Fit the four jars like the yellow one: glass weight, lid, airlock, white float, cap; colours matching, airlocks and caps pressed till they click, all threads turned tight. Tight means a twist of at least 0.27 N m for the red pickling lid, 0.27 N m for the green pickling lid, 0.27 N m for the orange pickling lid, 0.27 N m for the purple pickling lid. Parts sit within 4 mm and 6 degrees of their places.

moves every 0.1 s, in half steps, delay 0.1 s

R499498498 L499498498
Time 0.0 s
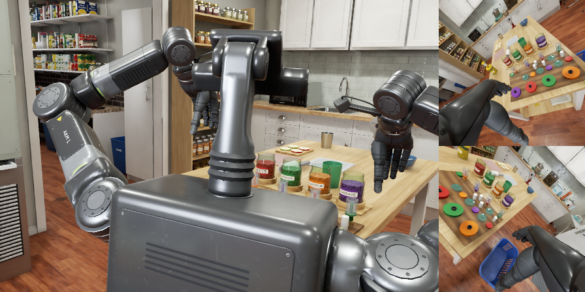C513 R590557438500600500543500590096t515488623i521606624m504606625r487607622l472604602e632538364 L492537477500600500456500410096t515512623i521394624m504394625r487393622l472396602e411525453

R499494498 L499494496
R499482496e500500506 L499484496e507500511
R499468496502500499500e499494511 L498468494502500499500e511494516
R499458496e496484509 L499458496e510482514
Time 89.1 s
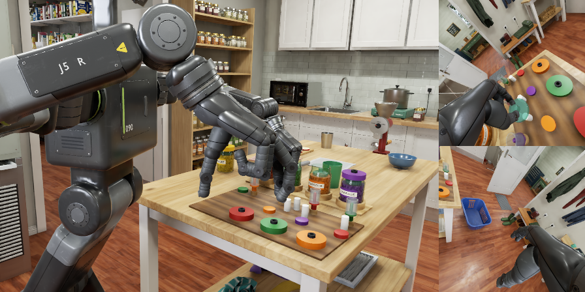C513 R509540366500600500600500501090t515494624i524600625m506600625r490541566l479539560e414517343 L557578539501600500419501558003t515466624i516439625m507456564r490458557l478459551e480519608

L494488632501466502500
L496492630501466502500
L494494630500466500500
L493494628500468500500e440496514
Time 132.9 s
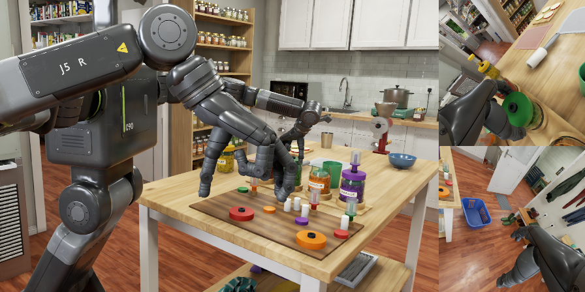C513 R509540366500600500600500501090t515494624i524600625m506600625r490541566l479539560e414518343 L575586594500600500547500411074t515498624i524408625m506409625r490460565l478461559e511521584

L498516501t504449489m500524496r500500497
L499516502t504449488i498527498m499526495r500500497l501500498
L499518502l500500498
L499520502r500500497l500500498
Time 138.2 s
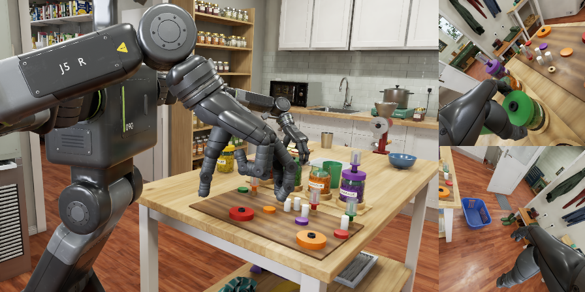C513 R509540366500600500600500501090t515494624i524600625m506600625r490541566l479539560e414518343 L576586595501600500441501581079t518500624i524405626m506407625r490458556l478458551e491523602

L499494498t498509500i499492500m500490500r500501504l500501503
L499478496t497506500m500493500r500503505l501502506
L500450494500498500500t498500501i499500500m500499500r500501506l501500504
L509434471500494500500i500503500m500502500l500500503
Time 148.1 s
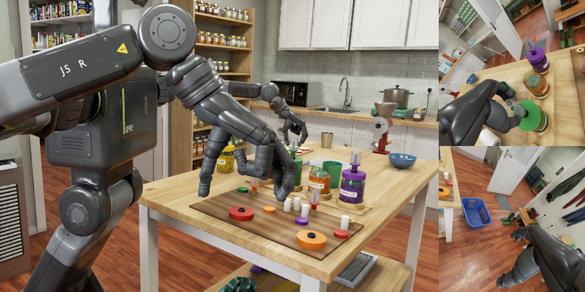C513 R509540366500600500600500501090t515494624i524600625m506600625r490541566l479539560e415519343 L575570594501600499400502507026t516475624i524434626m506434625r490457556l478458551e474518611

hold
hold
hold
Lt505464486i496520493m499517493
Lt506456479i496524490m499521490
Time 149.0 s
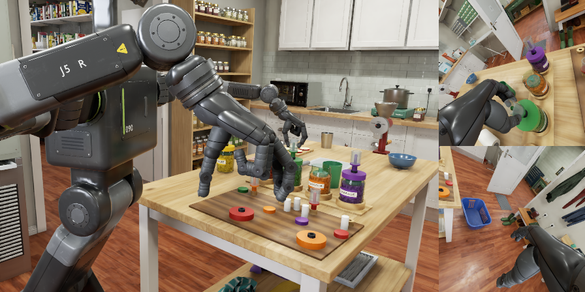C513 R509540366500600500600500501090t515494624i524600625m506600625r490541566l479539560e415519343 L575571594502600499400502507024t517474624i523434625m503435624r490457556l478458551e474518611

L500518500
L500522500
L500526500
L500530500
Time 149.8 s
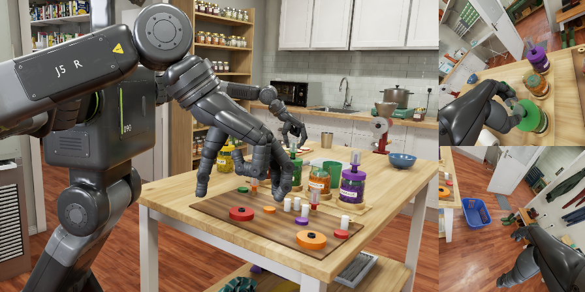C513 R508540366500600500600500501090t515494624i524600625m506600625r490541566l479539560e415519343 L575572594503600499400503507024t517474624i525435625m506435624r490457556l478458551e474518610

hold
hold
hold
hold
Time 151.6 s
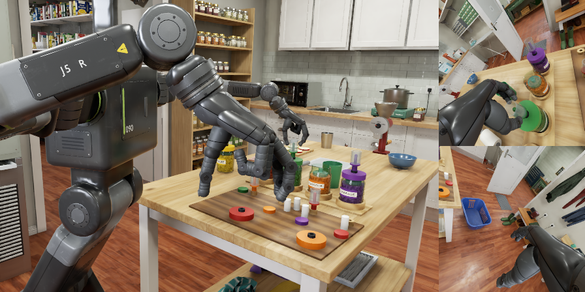C513 R509540366500600500600500501090t515494624i524600625m506600625r490541566l479539560e415519343 L576567594502600499400502508039t517481625i525427626m507426625r490458558l478459552e474518611

L505402474501510502500i499495500m500497500r500500504l501501503
L515446440501514502500t499500500r500500504
L524504406501516502500r500500502l500500502
L530544388501518502500r500500502l500500503
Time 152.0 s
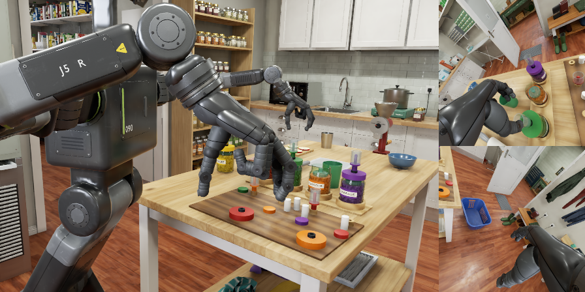C513 R508540366500600500600500501090t515494624i524600625m506600625r490541566l479539560e415519343 L577553586501600499401501516051t515486625i524421626m507420625r490459563l478461556e477516609

L530554388501518502500r500500502l500500502
L526556391501518502500r500500502l501500502e555502473
L526556389500516500500r500501501e558502468
L526552391500516500500r500501501e558504463
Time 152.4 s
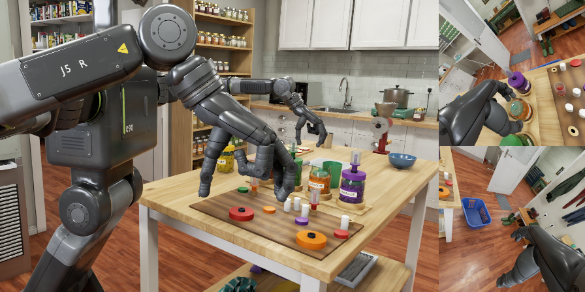C513 R509540366500600500600500501090t515494624i524600625m506600625r490541566l479539560e415519343 L583564563499600500404499528050t515486625i524421626m507420625r490459565l479461559e488517604

L525554392500518500500e561510457
L525552392500518500500
L525554392500516500500
L526556391500516500500
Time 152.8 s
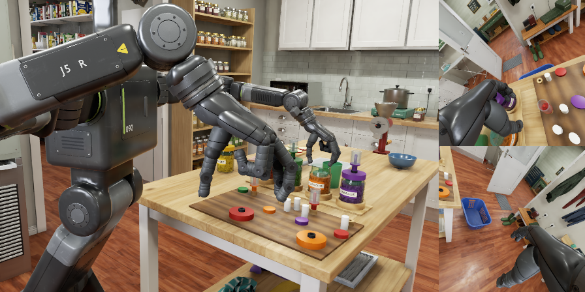C513 R509540366500600500600500501090t515494624i524600625m506600625r490541566l479539560e415519343 L589576541499600500408499540050t515486625i524421626m507420625r490460566l479461559e501518595

L527554393499516498500
L525552392499518498500e555524429
L525552394499518498500e552522424
L523546403499516498500
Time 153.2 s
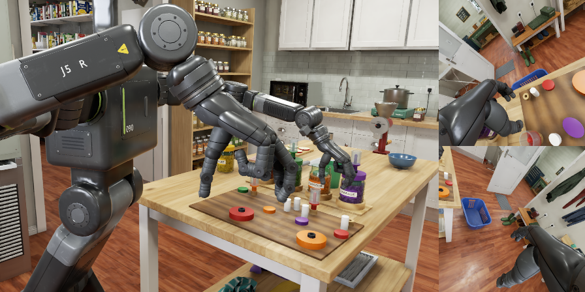C513 R509540366500600500600500501090t515494624i524600625m506600625r490541566l479539560e415519343 L594587518499600500414499551050t515486625i524421626m507420625r490460566l479461559e513523581

L519542418500512500500
L511536443500508500500
L506532469
L501518489499502498500
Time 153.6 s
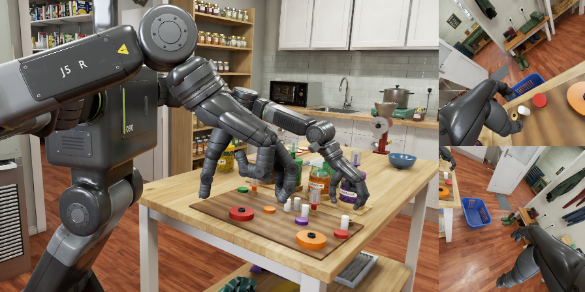C513 R509540365500600500600500501090t515494624i524600625m506600625r490541566l479539560e415519343 L598596503498600501418498557050t515486625i524421626m507420625r490460566l479461559e521528567

hold
hold
hold
hold
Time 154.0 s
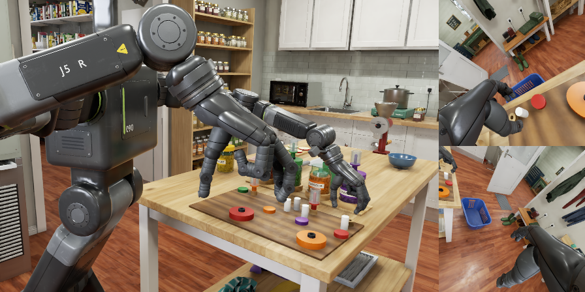C513 R509540366500600500600500501090t515494624i524600625m506600625r490541566l479539560e415519343 L598598502499600500418499558050t515486625i524421626m507420625r490460566l479461559e521530565

hold
L499498504
L498498507
hold
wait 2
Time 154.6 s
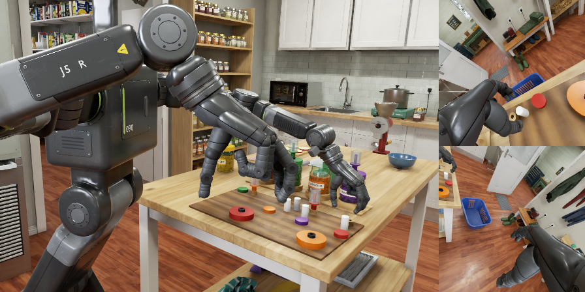C513 R509540366500600500600500501090t515494624i524600625m506600625r490541566l479539560e415519343 L598598502499600500418499558050t515486625i524421626m507420625r490460566l479461559e521530566

L502510501t500495500i500505500m500505500
L504522501498500499500
L502530501t500495500i500506500m500505500
L501530502t500495500i500504500m500504500
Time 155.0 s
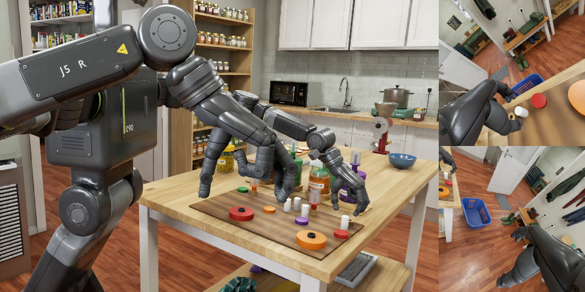C513 R509540366500600500600500501090t515494624i524600625m506600625r490541566l479539560e415519343 L599602502500600500418500558041t515482625i524425626m507425625r490460566l479461559e521532565

L500522500t500489498i499506499m500506499r500500499l500500499
L498514501t500499500i500501500m500502500r500501500l500501500
Lt500501500r500500501
Lr500500501l500500501
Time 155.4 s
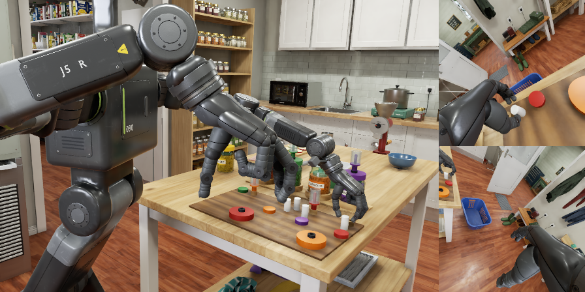C513 R509540366500600500600500501090t515494624i524600625m506600625r490541566l479539560e415519343 L599606502500600499418500558033t515477624i524429626m507429625r490460566l479461559e521534564

L499498502t500501500
hold
Lt500497500i500504500m500503500
Lt500495500i500506500m500505500
Lt500495500i500506500m500505500
Lt500496500i500506500m500505500
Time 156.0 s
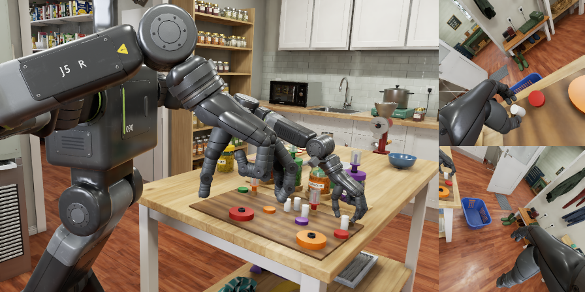C513 R509540366500600500600500501090t515494624i524600625m506600625r490541566l479539560e415519343 L599606502500600499418500558028t515475624i524432626m507432625r490460566l479461560e521534564

Lt500496500i500506500m500505500
Lt500496500i500506500m500505500
Lt500496500i500506500m500505500
Lt500501500i500502500m500505500
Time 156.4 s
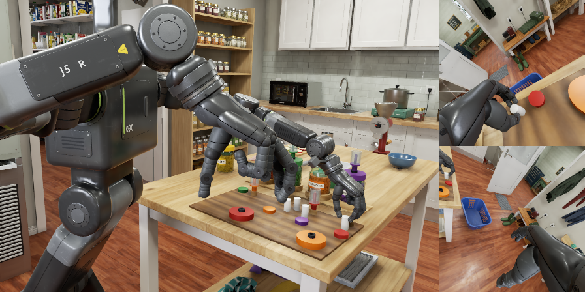C513 R509540366500600500600500501090t515494624i524600625m506600625r490541566l479539560e415519343 L599606502500600499418500558018t515471624i524438626m507437625r490460566l479461560e521534564

Lt500499499i499503499m500501499
Lt500492498i499504498m500502498r500500499l500500499
Lt501485496i499506498m499503498r500500497l501500497
Lt502483496i499507498m499505498
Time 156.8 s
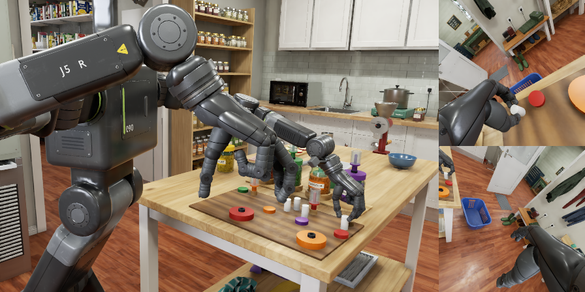C513 R509540366500600500600500501090t515494624i524600625m506600625r490541566l479539560e415519343 L599606502500600499418500558016t515471624i524441625m507439625r490460566l478461559e521534564

Lt502485496m500506498r500500497l501499497
Li498508497r500500497l501500497
Lt501487496i498509497r500500497
Lr500500497l500500498
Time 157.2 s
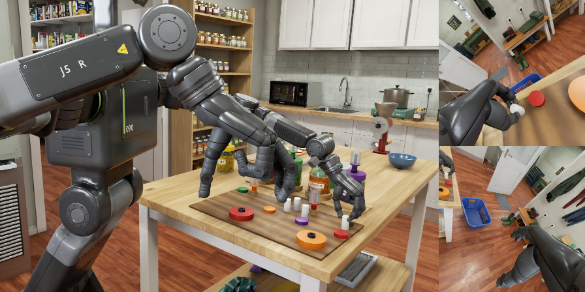C513 R509540366500600500600500501090t515494624i524600625m506600625r490541566l479539560e415519343 L599606502500600499418500558014t515469624i524440626m506439625r490460562l479460556e521534564

hold
L498492501500498500500r500500497l500500498
L498468501500496500500
L499436502499494498500r500499498l500499498e504464514
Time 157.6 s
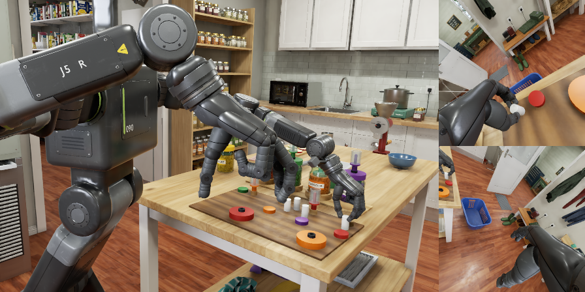C513 R509540366500600500600500501090t515494624i524600625m506600625r490541566l479539560e415519343 L599606502500600499418500557014t515469624i524440626m507439625r490460559l479460554e521534564

L503402510499492498500e500446523
L505382519500488500500e498442523
L513380540501484502500t502487496r499499499l500499499e492446525
L523392562500480500500e490454525
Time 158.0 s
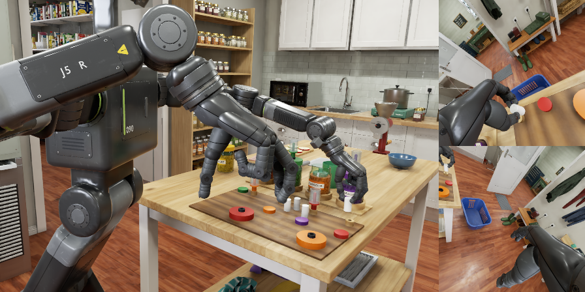C513 R509540366500600500600500501090t515494624i524600625m506600625r490541566l479539560e415520343 L600588504500600499415501552014t515469624i524441626m507439625r491459558l479460552e521525568

L535412582500478500500e491464521
L540426595501478502500r500499499e490474517
L544430602498478501500e495478512
L542436602500476500500e494478508
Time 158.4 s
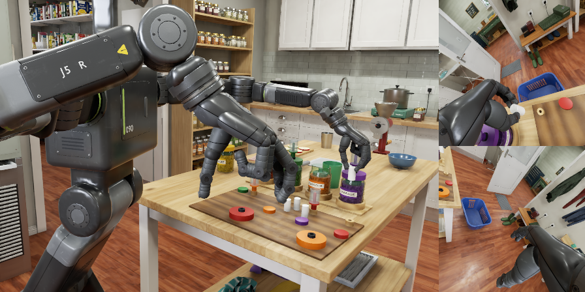C513 R509540366500600500600500501090t515494624i524600625m506600625r490541566l479539560e415519343 L608567522500600500407500537014t515469624i524441626m507440625r490458556l478459551e519516573

L543432604500476500500e499472498
L542434601500476500500
L539442591500480500500
L534450578500482500500
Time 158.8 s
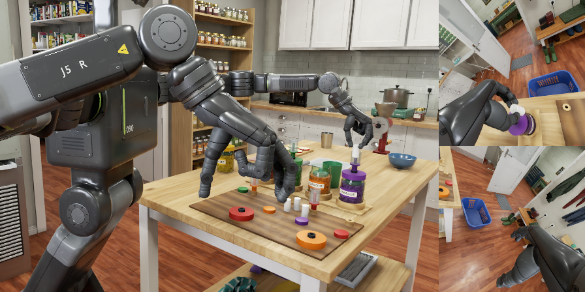C513 R509540366500600500600500501090t515494624i524600625m506600625r490541566l479539560e415519343 L617554542500600499402500521014t515469624i524441626m507440625r490458556l478459551e519511571

L523482554502488499500
L513508532502492499500
L504516514
hold
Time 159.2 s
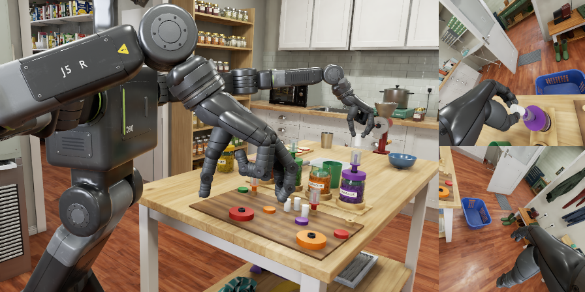C513 R509540366500600500600500501090t515494624i524600625m506600625r490541566l479539560e415519343 L621552552499600499401499514014t515469624i524441626m507440625r490458556l478459551e521511568

hold
hold
hold
hold
hold
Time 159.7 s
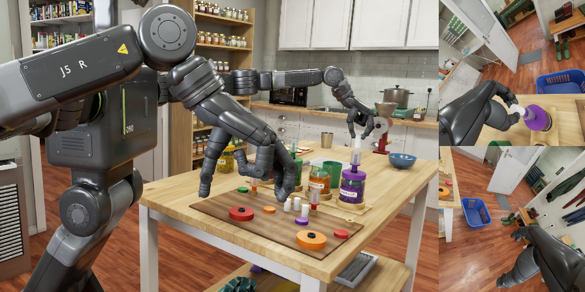C513 R509540366500600500600500501090t515494624i524600625m506600625r490541566l479539560e415519343 L622552553500600499401500513014t515469624i524441626m507440625r490458556l478459551e521511568

L496498499
hold
hold
hold
L498506501501500502500
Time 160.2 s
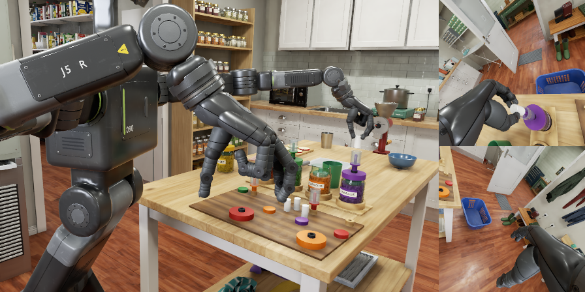C513 R509540366500600500600500501090t515494624i524600625m506600625r490541566l479539560e415519343 L621552552500600499401500513014t515469624i524441626m507440625r490458556l478459551e521511569

L498516501501500504500
L498526501
L499530502
L499530502
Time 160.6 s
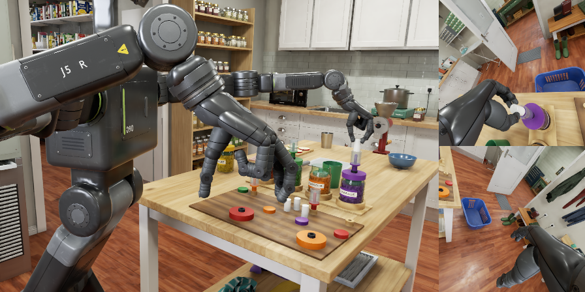C513 R509540366500600500600500501090t515494624i524600625m506600625r490541566l479539560e415519343 L621557552498600500401498513014t515469624i524441626m507440625r490458556l478459551e521513567

L498526501
L498516501
L498510501
hold
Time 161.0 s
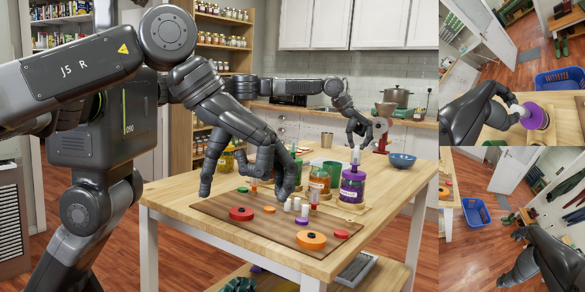C513 R509540366500600500600500501090t515494624i524600625m506600625r490541566l479539560e415519343 L621562552498600500401498513014t515469624i524441626m507440625r490458556l478459551e521515568

L496500501
hold
hold
L498498501
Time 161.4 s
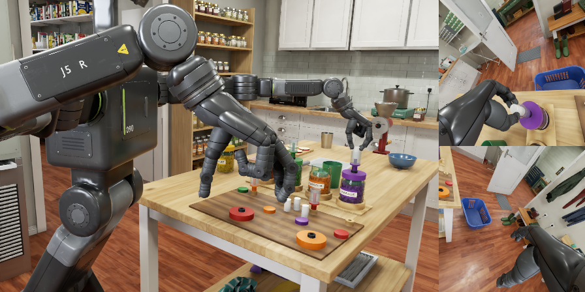C513 R509540366500600500600500501090t515494624i524600625m506600625r490541566l479539560e415519343 L621562552498600500401498513014t515469624i524441626m507440625r490458556l478459551e521516568

hold
Lt501493498i499504499m500503499
L498496501t499500500i500501500m500501500
L498494501t500501500i500499500m500499500
Lt500501500i500498500m500498500
L498494501t500501500i500497500m500497500
